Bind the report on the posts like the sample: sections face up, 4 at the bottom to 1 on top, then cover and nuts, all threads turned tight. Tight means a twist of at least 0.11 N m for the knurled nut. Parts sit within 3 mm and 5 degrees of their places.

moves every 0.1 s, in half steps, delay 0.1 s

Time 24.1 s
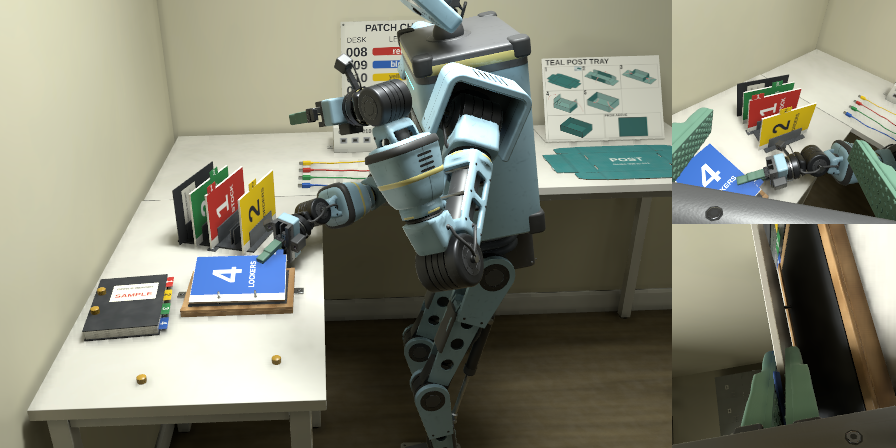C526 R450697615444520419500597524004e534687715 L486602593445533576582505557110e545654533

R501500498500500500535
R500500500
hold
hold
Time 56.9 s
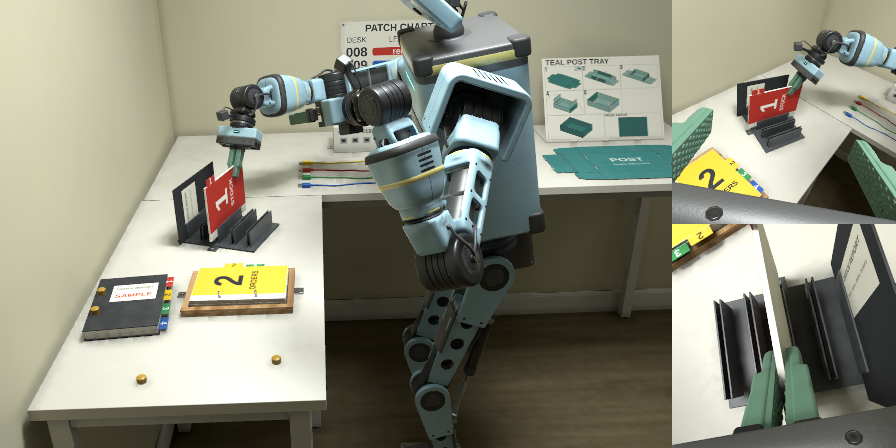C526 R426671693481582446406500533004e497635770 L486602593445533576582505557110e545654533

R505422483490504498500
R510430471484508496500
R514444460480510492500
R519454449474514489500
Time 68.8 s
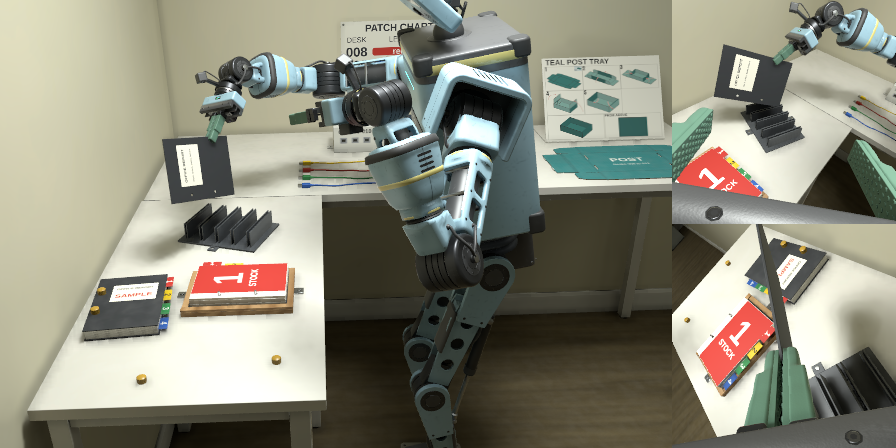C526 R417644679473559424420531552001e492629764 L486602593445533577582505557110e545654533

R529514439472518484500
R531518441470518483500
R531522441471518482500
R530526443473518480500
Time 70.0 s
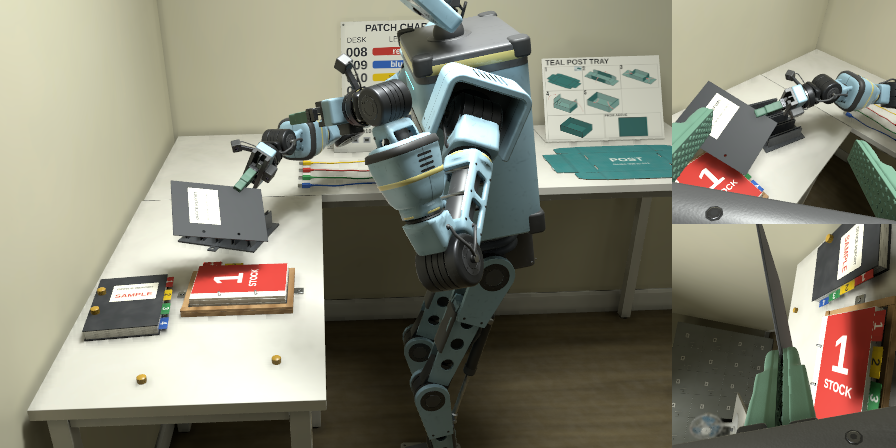C526 R436663641456523413466585540001e502659753 L486602593445533576582505557110e545654533

R534556443476518479500
R536560443477518478500
R535562445479518478500e583566417
R531564450480516479500
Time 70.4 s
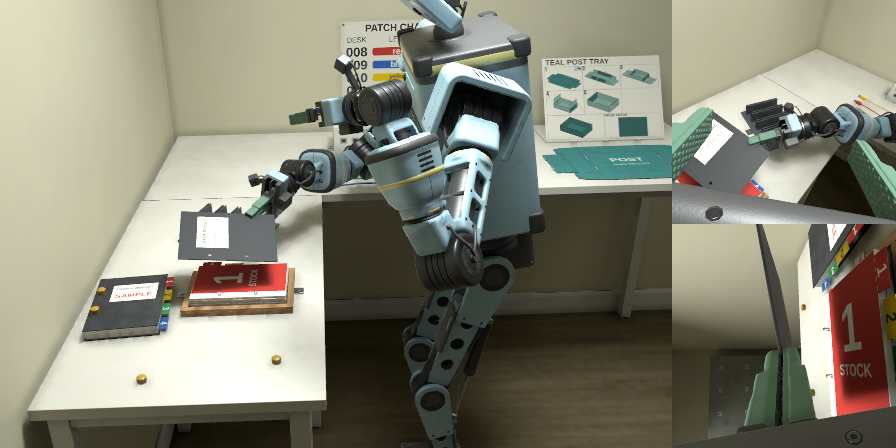C526 R444676628448516416486595527001e517678736 L486602593445533576582505557110e545654533

R525560460483514482500e574538431
R520552472487510488500e559526444
R514540482494506493500
R506526492
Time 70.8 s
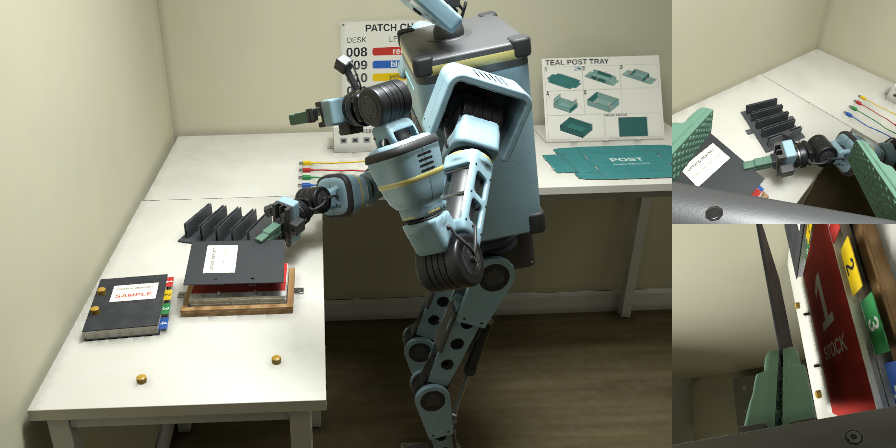C526 R449688621442513420499599517001e532687722 L486602593445533576582505557110e545654533

R501514498
R499508502498500499500
hold
hold
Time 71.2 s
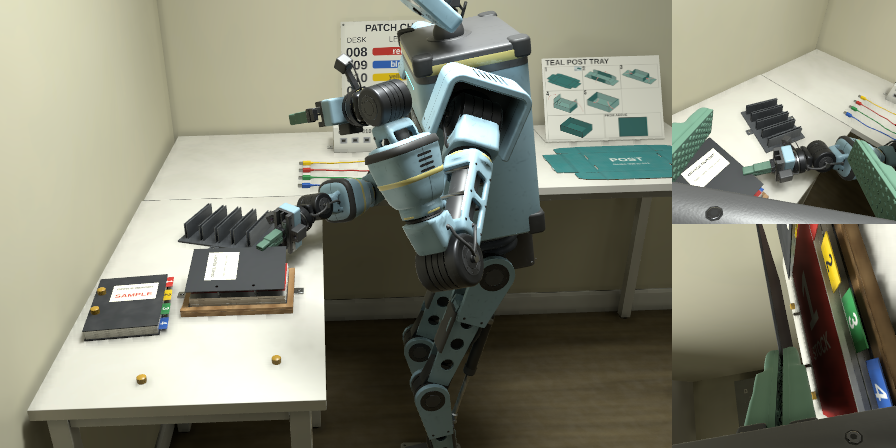C526 R449691620441513420500599516001e534687720 L486602593445533576582505557110e545654533

hold
R503500499
R504504500
R504508500
R502510501
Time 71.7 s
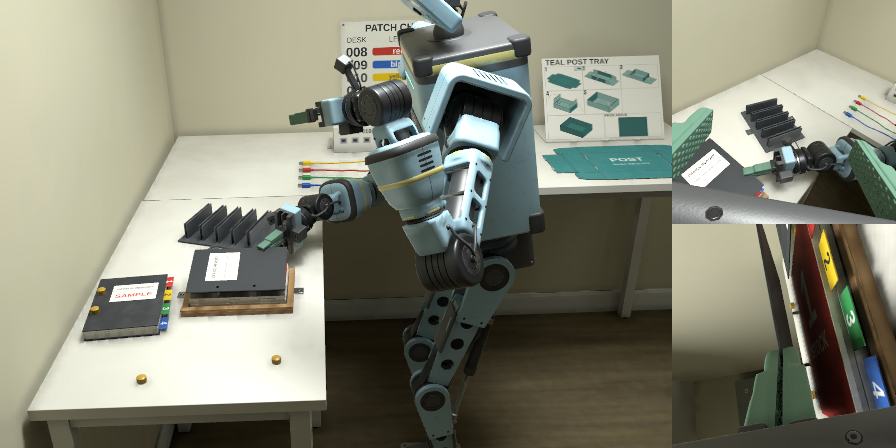C526 R450692620441513420500599516001e535688720 L486602593445533576582505557110e545654533

R500510500
R500510500
R500510500
R500508500
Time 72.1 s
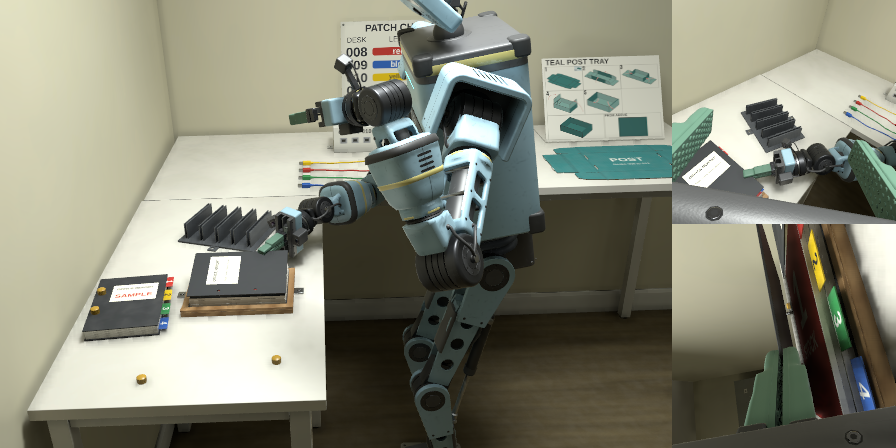C526 R450694620441513420500599516001e534687721 L486602593445533576582505557110e545654533

R500506500
hold
hold
hold
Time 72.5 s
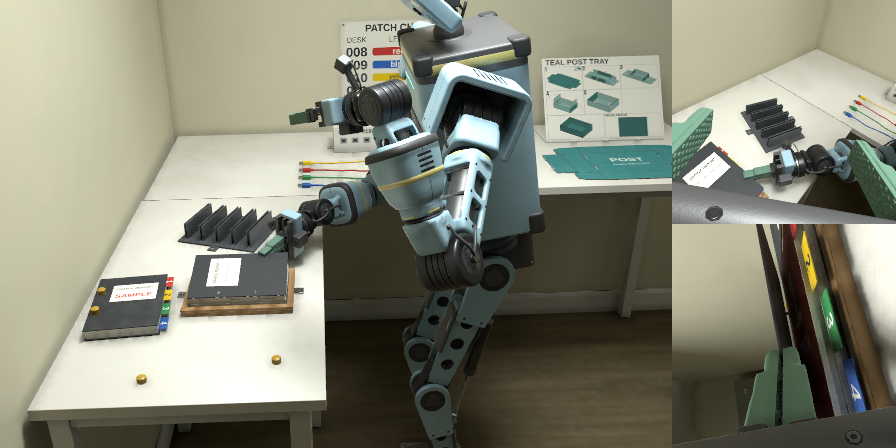C526 R450695620441513420500599516001e534687721 L486602593445533576582505557110e545654533

R500498500500498500512 L494502493500500496482
R500498500500498500520 L487506484499500491473
R501496498494500500500 L479516472495498485500
R501496498487500499513 L472528463493494480483
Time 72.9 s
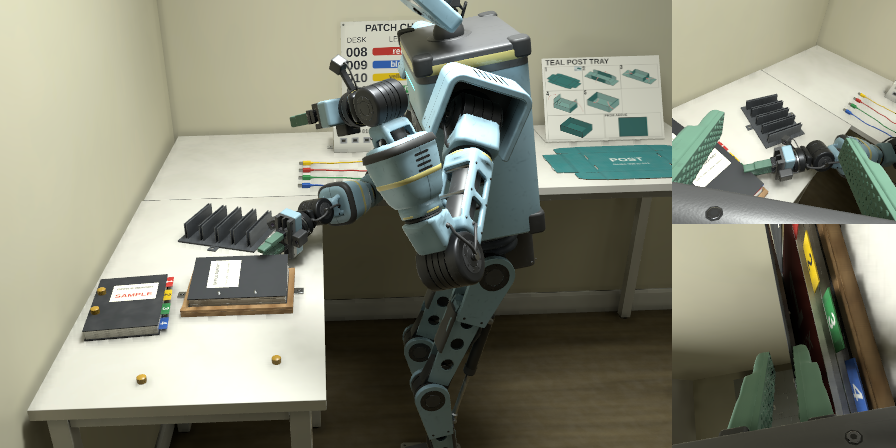C526 R450695620442513420500599516021e533687722 L484603591446536576582502557086e546653532

R500494500485500500500 L470546457493490475500
R499494502487500501500 L469558455492486473494
R504496506491500501500 L473568454488482471500
R509498515 L477572456488478471494
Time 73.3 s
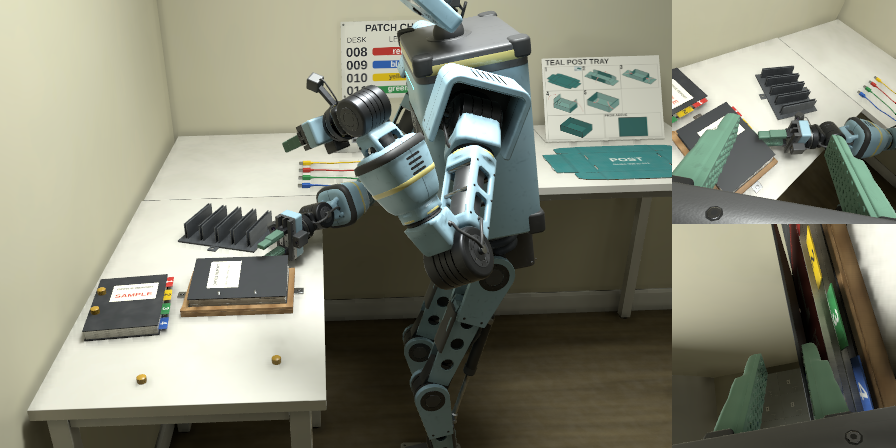C526 R450694620442505419500600506030e531686724 L478614581448550569576491564070e549650529

R516500524 L481576458487478473500
R519496534503500499505 L482576460487478473495
R518496546510500497500 L482578460487478473500
R514490555516498498507 L482576460487476473495
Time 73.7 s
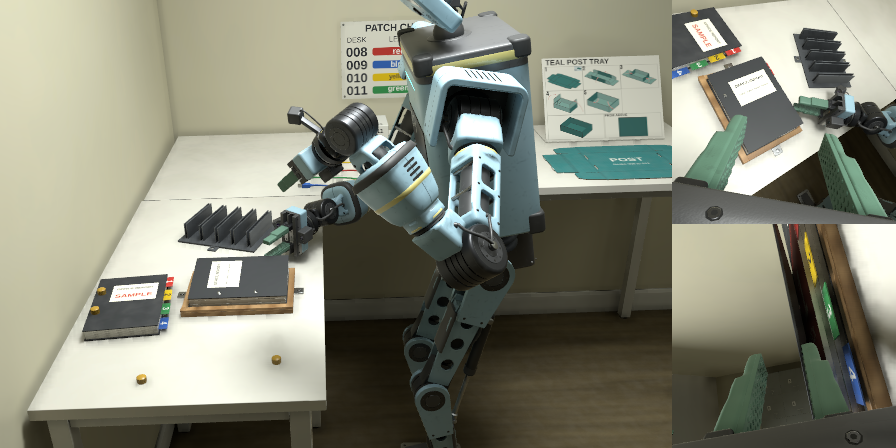C526 R453693626442506419500600507034e534688728 L474630572450567556562482576059e554648528

R508488559525496497500 L484576459487476473500
R499484560531496498500 L485576462486476475495e508494497
R494486558534498497500 L485574462488476476500
R490486556536498495504 L485574462488476476497
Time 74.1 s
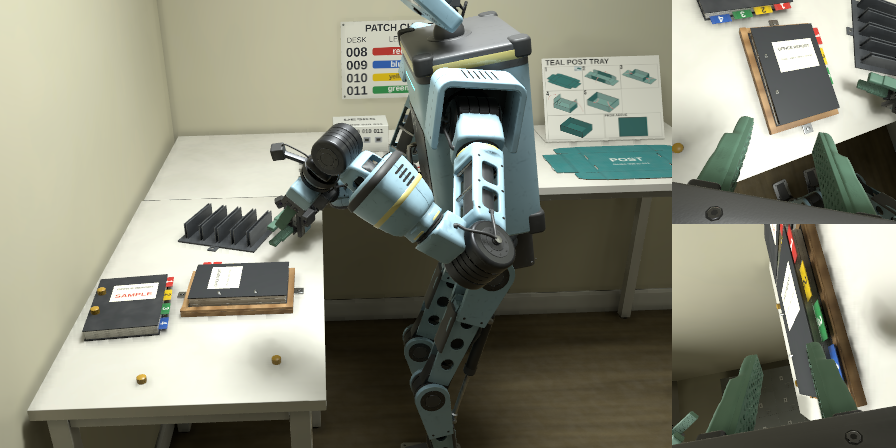C526 R454690639444523421502596526037e540689735 L471647564456580540544480588049e557647526

R490486552536496495500e463484532 L485576462488474476500
R489486547536496495500 L487572462488474476500
R487488547537496494500 L487570462488474476500
R488488545537496494504 L487570462488474476500
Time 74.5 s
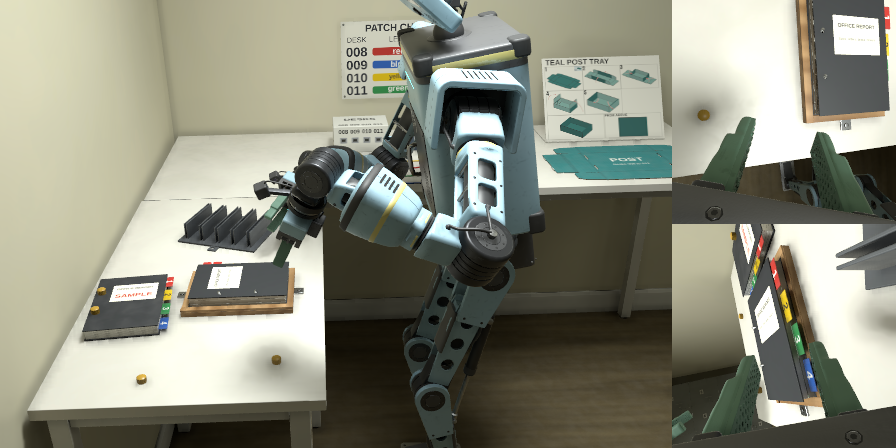C526 R452687650447545429505586551041e534686742 L468663556466590526523481596046e556644525

R489488543538496496500 L487570462490474477500e475506507
R490490541538496496500 L488568465490474477500e471516512
R490488541536496495500 L488566465490474477500e468518515
R490490541537496494500 L488566465490472477500
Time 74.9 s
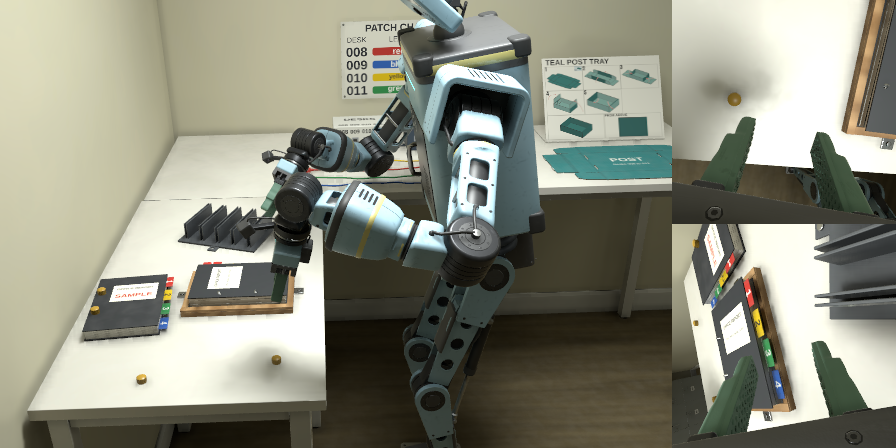C526 R450684659451565443505568573045e523680745 L465678548479597513501487599046e551645526

R488486540537496494500 L488564465489472478500
R487488538537496494500 L488562467491474479500
R487488536536496495500 L489560469492476482500
R488486534535496495500 L492558477493480486500
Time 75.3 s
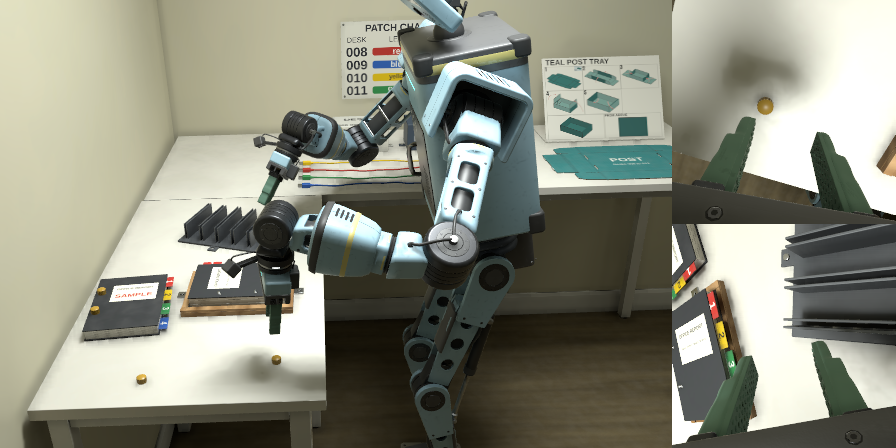C526 R447682668455581461506546589045e512672746 L463691540493600504479495598046e544649530

R490488530533496494500 L495554485496486490500
R489488526528496496500e460458503 L496544490498492495500
R492492519520498498500e468462511 L498532495
R495496513512500498500e479472509 L501520498
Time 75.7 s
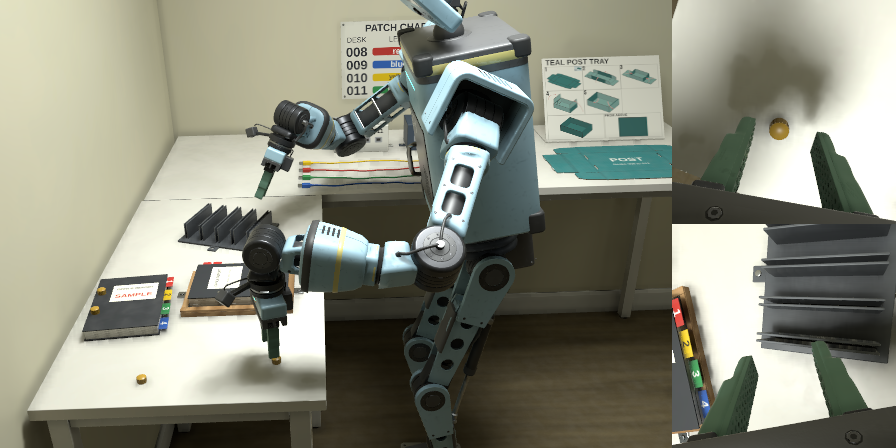C526 R445679674459589479504525597045e504664746 L462702537500600500470500595046e539652534

R500498506505500498500
R499498502503500499500 L500502500
hold
hold
